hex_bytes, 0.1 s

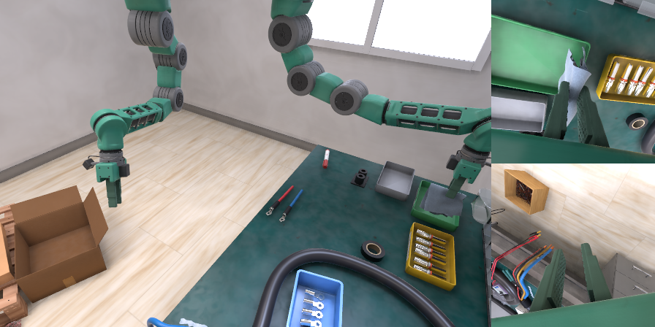R -379 606 627, 2 91 -42, -5 42 91, 24. L 647 562 655, -4 100 -5, -57 -7 -82, 13. Base. Camera 1439, 2 57 82, 100 -3 0

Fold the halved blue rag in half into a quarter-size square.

800800800800800800C428087CB86D81E81A812EE8800800800
